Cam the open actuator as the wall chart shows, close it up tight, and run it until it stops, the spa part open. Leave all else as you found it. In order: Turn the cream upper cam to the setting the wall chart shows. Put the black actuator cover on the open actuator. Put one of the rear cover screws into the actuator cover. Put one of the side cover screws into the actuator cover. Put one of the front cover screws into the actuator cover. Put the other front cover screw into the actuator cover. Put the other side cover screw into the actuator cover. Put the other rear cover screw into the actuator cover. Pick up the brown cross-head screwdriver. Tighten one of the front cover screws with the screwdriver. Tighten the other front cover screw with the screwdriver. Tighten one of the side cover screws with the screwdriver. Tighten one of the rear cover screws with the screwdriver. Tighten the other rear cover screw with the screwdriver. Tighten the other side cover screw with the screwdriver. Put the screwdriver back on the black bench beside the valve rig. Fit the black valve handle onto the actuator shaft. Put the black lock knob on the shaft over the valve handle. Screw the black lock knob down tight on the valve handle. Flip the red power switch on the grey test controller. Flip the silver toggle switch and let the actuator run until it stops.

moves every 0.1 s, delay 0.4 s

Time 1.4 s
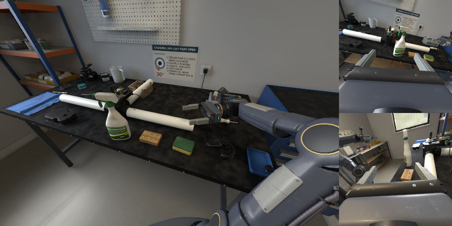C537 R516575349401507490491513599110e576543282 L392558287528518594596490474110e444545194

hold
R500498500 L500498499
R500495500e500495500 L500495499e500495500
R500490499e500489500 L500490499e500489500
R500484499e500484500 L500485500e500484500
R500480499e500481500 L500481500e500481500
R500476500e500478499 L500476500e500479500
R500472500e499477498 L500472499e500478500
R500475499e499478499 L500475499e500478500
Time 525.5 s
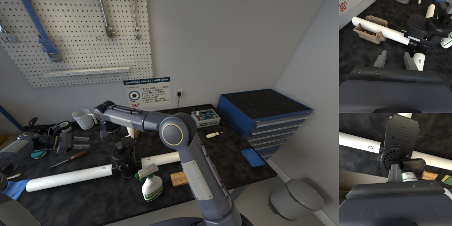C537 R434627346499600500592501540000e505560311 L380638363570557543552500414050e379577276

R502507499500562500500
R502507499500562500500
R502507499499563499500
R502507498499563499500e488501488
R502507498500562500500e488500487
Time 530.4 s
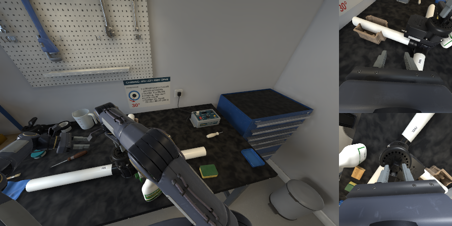C537 R435629345500600499419501558036e489558290 L380638363570557543552500414050e379577276

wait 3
R501499500500512501500
R501499500500523501500
R501499500501527500500
R501499499501525500500
R500499499500516500500
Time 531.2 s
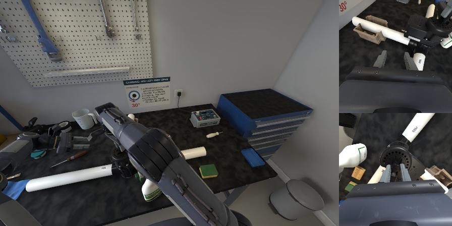C537 R435629345501600499419501558026e489558290 L380638363570557543552500414050e379577276

R501499499500507500500
R501499499
hold
R501499499500502501510
hold
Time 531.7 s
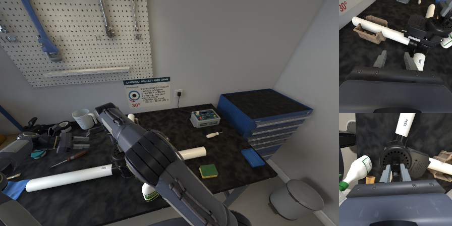C537 R435629345500600499445501583027e488559288 L380638363570557543552500414050e379577276

hold
hold
hold
hold
R501497499
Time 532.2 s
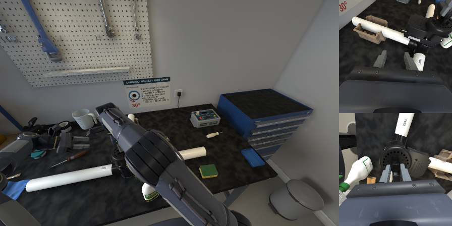C537 R435628345500600499446501584036e488558288 L380638363570557543552500414050e379577276

R501489499501499500500
R502481499
R502484499500499500500
hold
hold
hold
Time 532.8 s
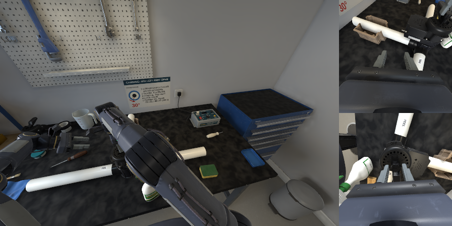C537 R435626345500600500446500584036e489558288 L380638363570557543552500414050e380577276

R504484500500500500464 L503500500500500500460
R509472503501502501500 L506500501500501500460
R526477514503511505500e516483494 L508501503500501500460
R543491525505520509500 L509501504500501500500
R553501531507525511500 L510502504500502500460
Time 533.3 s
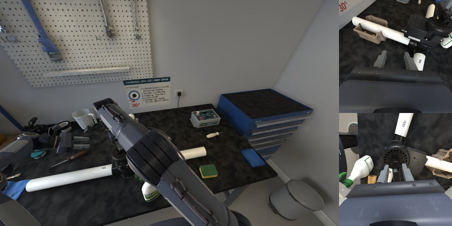C537 R435623345500600499446501584036e489557288 L380638363570557543552500414050e380577276

R554504531507525512500 L510502504
R554506531507525512500 L509503504500501501500
R554506532507525511500 L509502503500501501500
R554506532507525511500 L509502503500502500500
R555505533506525511500 L509502504
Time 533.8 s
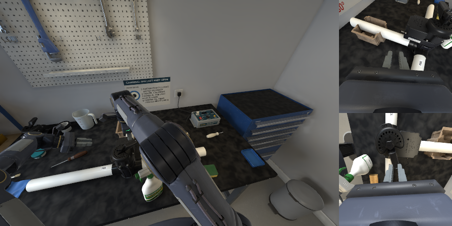C537 R450616354490599507468490594005e499548285 L383639365571557541550500413012e380578278

R556506533506525511500 L509502504500501500500
R555506532507525511500 L509502504500502500500
R555505531507525511500 L509502504
R555505531506524511500 L509502504500501500500
R556505532507524511500 L509502504500501500500
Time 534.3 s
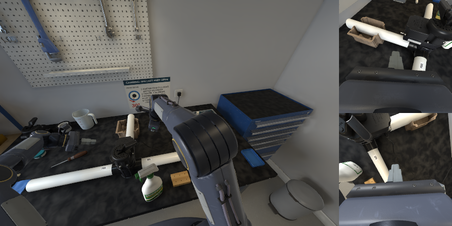C537 R478620371477594527516477596000e514541284 L387641367572557539548500412000e381579280

R557505533507525511500 L509502504500502501500
R557505532507525511500 L509502504
R557505532507525511500 L509502504500501500500
R557505531507525511500 L509502503500502500500
R558505532507525511500 L509502504
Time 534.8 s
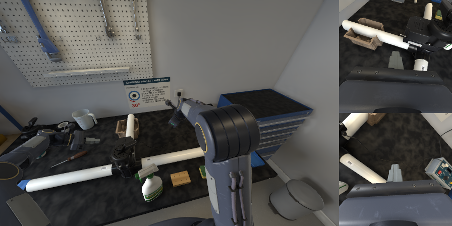C537 R509623390477583550564475572000e527539291 L392643370573557537545500411000e382580283

R556506531506525511500 L509502504500501500500
R557508531507525512500 L509502503500501500500
R553511531507525512500 L509502503500502500500
R550516531507525511500 L509502504
R536524529504515506500e511525532 L508502504500501500500
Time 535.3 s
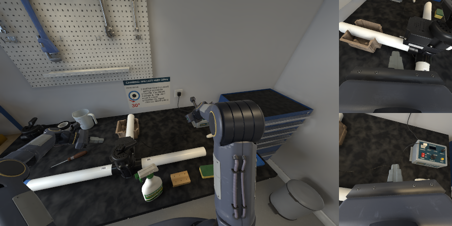C537 R539626407488572568593485533000e536544302 L396644372574557535543500409000e383581286

R527530526502506502500e515529532 L508502504500502500500
R515534523 L509502504
R509536520 L509502503
R505531516 L507501502500501500500
R502522511 L504501501
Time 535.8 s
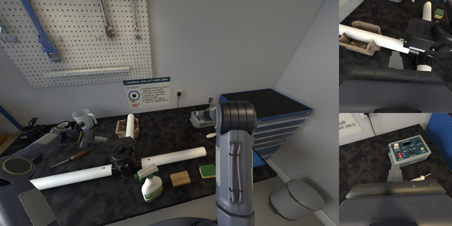C537 R563634421504565576600499496000e543552314 L400646374575557533540500409000e384582288

R500511506 L502500500
hold
hold
hold
R500500499
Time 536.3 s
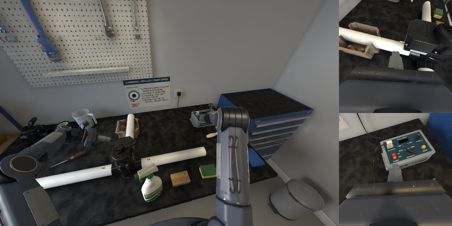C537 R568650431504565576600499495000e551565325 L403647376576558531538500408000e385583290

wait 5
R499499498
hold
hold
hold
R501503510
R501506521500501501500
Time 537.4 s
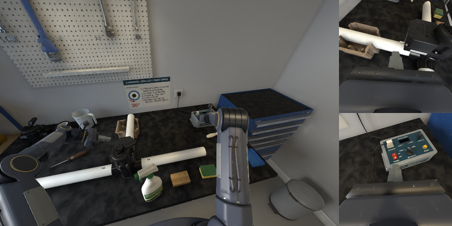C537 R568651432504565576600499496000e552566326 L403647376576558531538500408000e385583290

R499509532
R499510538
R499511536501500500500
R499512530
R500511517
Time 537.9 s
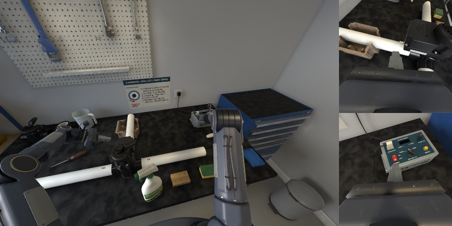C537 R568653436504565576600500495000e548570329 L403647376576558531538500408000e385583290

R500510507
R501505501
R501503499
hold
hold
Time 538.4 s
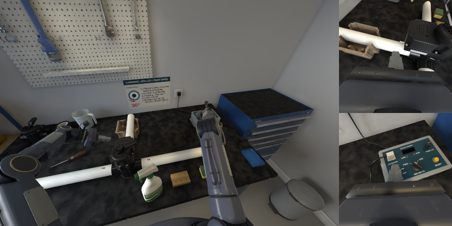C537 R567659452504565576600500495000e541590339 L403647376576558531538500408000e385583290

hold
R500500498
hold
hold
R501500499
R501501499
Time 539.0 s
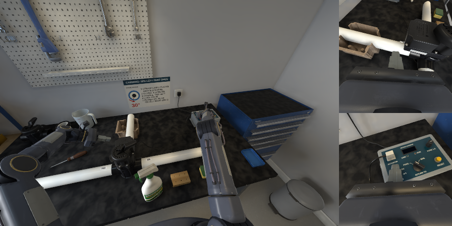C537 R568661453504564576600500495000e541592340 L403647376576558531538500408000e385583290

hold
R500501498
hold
R500502498
R500503498
hold
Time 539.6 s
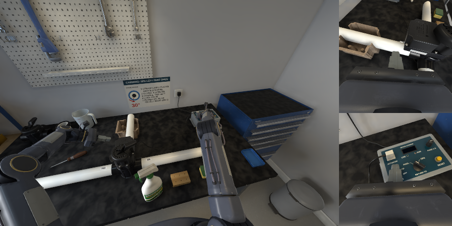C537 R568661453504564577600500495000e541592340 L403647376576558531538500408000e385583290

R500504498
hold
R501503498
hold
R501503498
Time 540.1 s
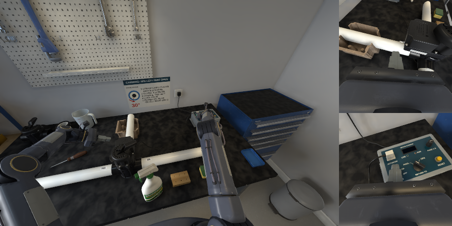C537 R568662453504564577600500495000e542592340 L403647376576558531538500408000e385583290

R501504498499499500500
hold
hold
hold
R502491492499500500540 L506503501
R503478484499500500540 L511507502
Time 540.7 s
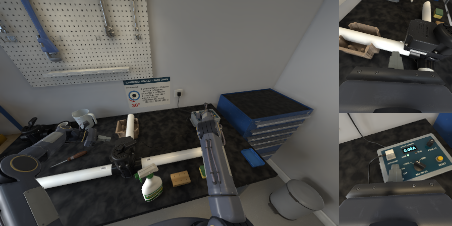C537 R568662454503564577600500496000e542593341 L403647376576558531538500408000e385583290

R501463472500501500540 L517510502
R497460460500501500540 L519511502501501500500
R493462453500500500540 L521512503
R493465451500499500540 L520512504
R493467451499500500526 L517507503
R493467452 L513502502
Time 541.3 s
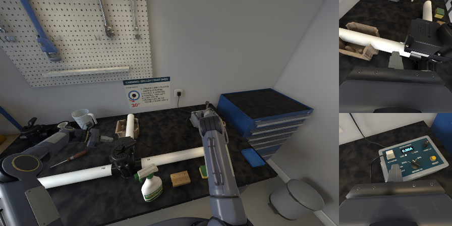C537 R568655447504564577600500495005e542581336 L407650377576558531538500408000e386584290

R494473460 L509499501
R497481471500500501500 L507499501
R498490484
hold
hold
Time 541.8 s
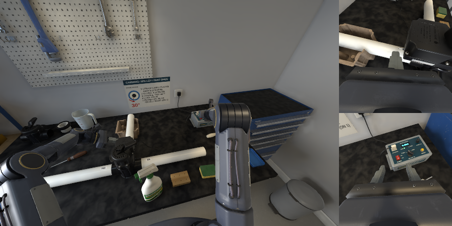C537 R563635421504564577600500495059e545551312 L417654379576557531537500407000e388584293

hold
hold
R501499498
L501499499
L502499499
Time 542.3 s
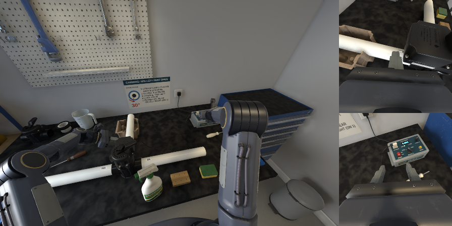C537 R562631416503564577600500495059e546548308 L418655380576557531537500407000e389584294

L503499499
L504499500
L505499500
L505499500
L505499499
L505499499500499500500
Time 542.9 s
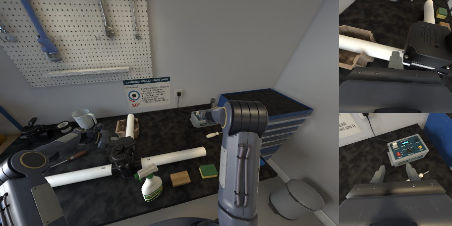C537 R562631416503564577600500495059e546548308 L419654380576557531537500407000e389584294

L506499500
L508499500
L508499500
L506499500
L506499500
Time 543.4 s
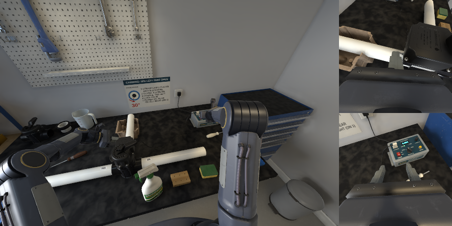C537 R563631416503564577600500495059e546548308 L420654380575558532539500408000e389583294

hold
hold
hold
L492496496500501499540
L479492492500501499540
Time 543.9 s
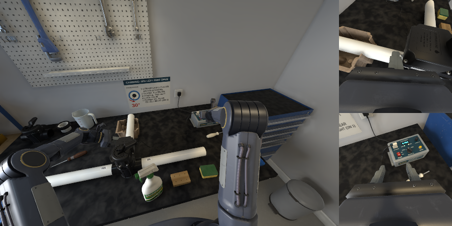C537 R563631416503564577600500495059e546548308 L422654381575558532538500408000e390583294

L466485483500500499540
L462477474500500499540
L462472468500500500540
L465470465500500500537
L468470465
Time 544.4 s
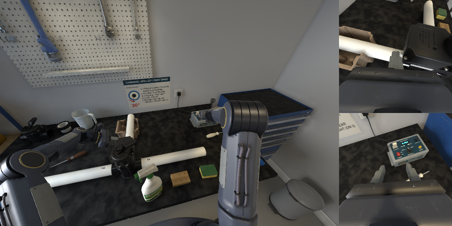C537 R562631416503564577600500495059e546548308 L417653379576557531538500407000e388583293

L469471467
L475476473
L482482480
L491490489
L497496495
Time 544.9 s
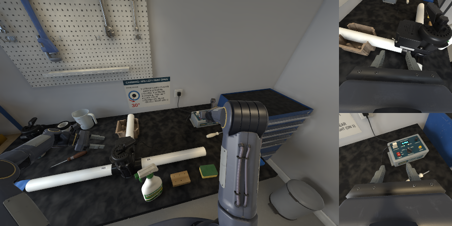C537 R562631416503564577600500495059e546548308 L397638362576557531538500408060e383572277

hold
hold
hold
hold
L501499500
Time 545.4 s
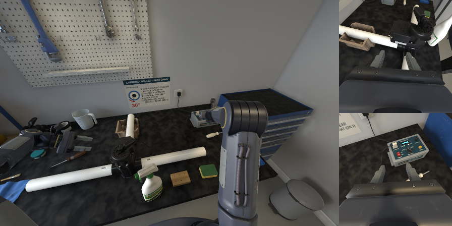C537 R562631416503564577600500495059e546548308 L390632355576557531538500407060e382570274

hold
hold
hold
hold
hold
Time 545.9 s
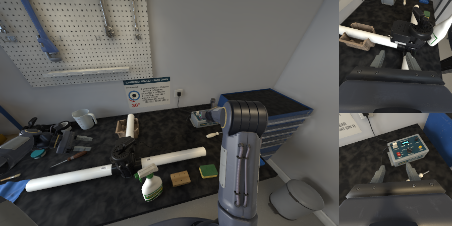C537 R562631416503564577600500495059e546548308 L390632356576557531538500407060e382570274

L501499499
hold
hold
hold
hold
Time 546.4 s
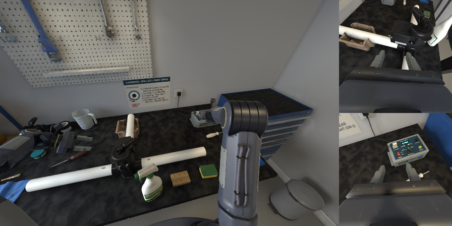C537 R562631416503564577600500495059e546548308 L390632356576557531538500407060e382570274

hold
hold
hold
hold
hold
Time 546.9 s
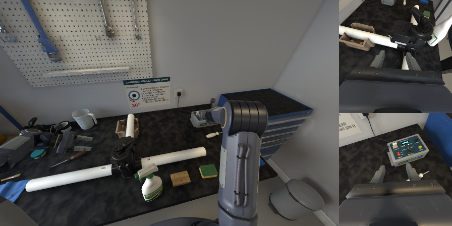C537 R562631416503564577600500495059e546548308 L390632356576557531538500407060e382570274

hold
hold
hold
hold
hold
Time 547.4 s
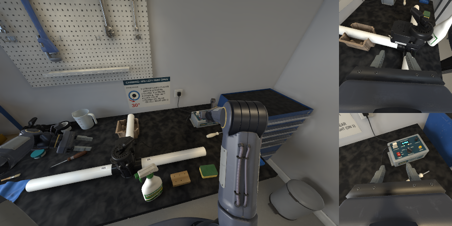C537 R562631416503564577600500495059e546548308 L390632356576557531538500407060e382570274

hold
hold
hold
hold
hold
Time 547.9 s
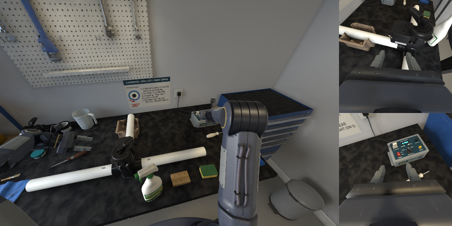C537 R562631416503564577600500495059e546548308 L390632356576557531538500407060e382570274

hold
hold
hold
hold
hold
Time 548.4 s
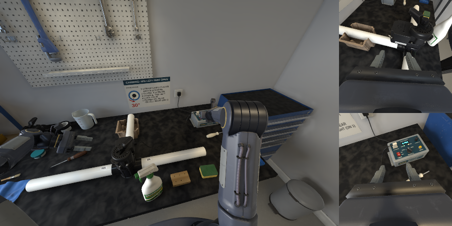C537 R562631416503564577600500495059e546548308 L390632356576557531538500407060e382570274

hold
hold
hold
hold
hold
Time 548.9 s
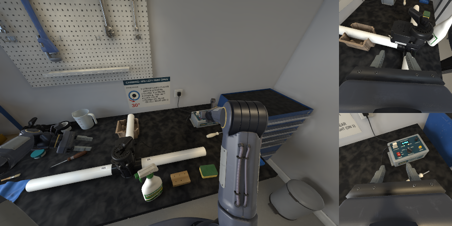C537 R562631416503564577600500495059e546548308 L390632356576557531538500407060e382570274

hold
hold
hold
hold
hold
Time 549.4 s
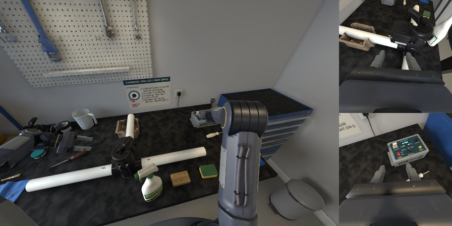C537 R562631416503564577600500495059e546548308 L390632356576557531538500407060e382570274

hold
hold
hold
hold
hold
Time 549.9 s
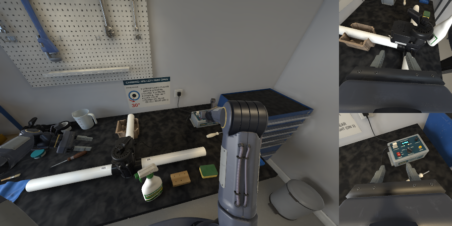C537 R562631416503564577600500495059e546548308 L390632356576557531538500407060e382570274

hold
hold
hold
hold
hold
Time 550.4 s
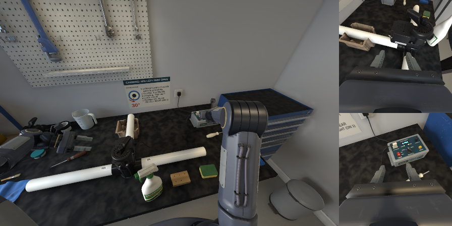C537 R562631416503564577600500495059e546548308 L390632356576557531538500407060e382570274

hold
hold
hold
hold
hold
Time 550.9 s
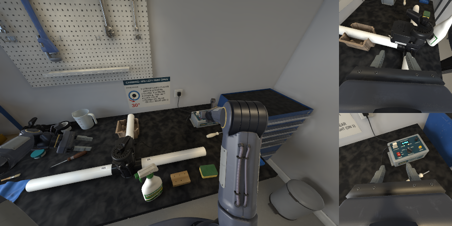C537 R562631416503564577600500495059e546548308 L390632356576557531538500407060e382570274

hold
hold
hold
hold
hold
